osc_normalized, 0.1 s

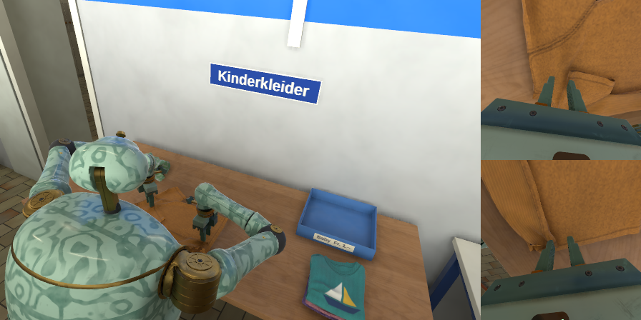R 453 -54 840, 0 0 -100, 100 1 0, 26. L 509 272 840, 0 -1 -100, -50 -87 0, 25. Base. Camera -229 -463 1665, 80 33 -51, 42 -91 6

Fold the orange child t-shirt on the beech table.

[0.047, -0.004, 0.078, 0.000, 0.000, 0.000, 0.53, 0.031, 0.003, 0.089, -0.003, 0.002, -0.102, 0.54, 0.000, 0.000, 0.000]
